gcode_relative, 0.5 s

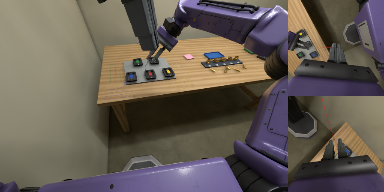R 534 -94 282, -19 62 -76, 54 71 45, 16. L 312 -43 456, -1 -31 -95, -82 54 -16, 3. Camera 125 -10 537, 61 -8 -79, -12 -99 0

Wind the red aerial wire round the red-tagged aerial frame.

T1 G91 G1 X0.2 Y-0.6 Z-0.3
T2 G91 G1 X0.0 Y0.0 Z0.0 A0.0 B0.0 C0.0 S0.2
